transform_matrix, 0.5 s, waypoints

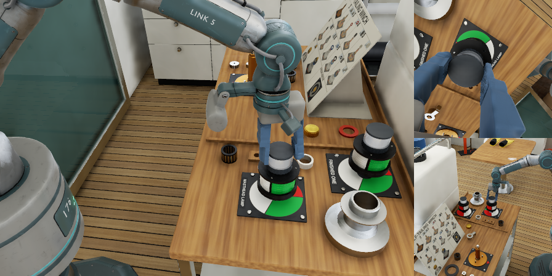R 667 -131 140, -1 -1 -100, -99 12 1, 55. Camera 473 -624 634, 10 76 -64, 98 -19 -7
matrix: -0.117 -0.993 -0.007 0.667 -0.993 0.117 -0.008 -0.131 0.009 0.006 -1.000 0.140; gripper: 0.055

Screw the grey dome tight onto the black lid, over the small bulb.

matrix: -0.462 -0.887 -0.003 0.669 -0.887 0.462 -0.009 -0.121 0.009 -0.001 -1.000 0.142; gripper: 0.044
